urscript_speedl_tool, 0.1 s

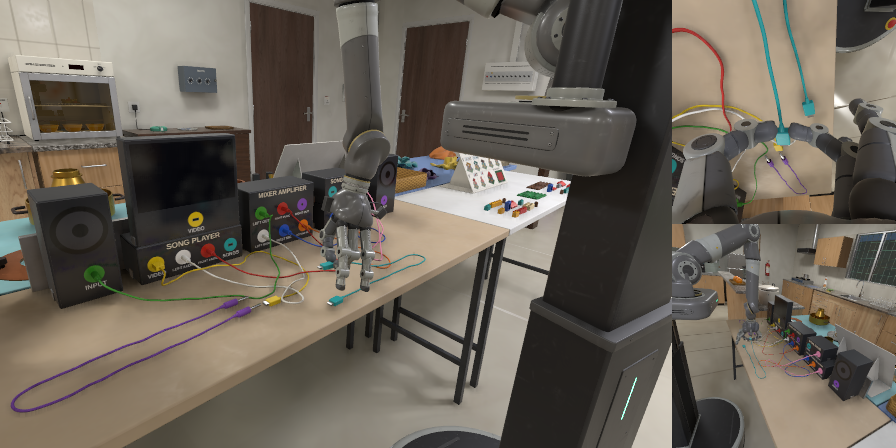R 9 368 787, -22 97 -14, 45 -3 -89, 12, tips 0 -20 158, 30 94 177, 0 15 160, -30 93 177. Base. Camera 437, 1 32 95, 100 -4 0

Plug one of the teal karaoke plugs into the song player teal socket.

speedl(in_tool([-0.092, -0.044, -0.099, 0.17, -0.08, 0.48]), a=5)
rq_move(255)
set_thumb([0.000, 0.000, 0.000])
set_index([0.000, 0.000, 0.000])
set_middle([0.000, 0.000, 0.000])
set_ring([0.000, 0.000, 0.000])
set_base([0.000, 0.000, 0.00])
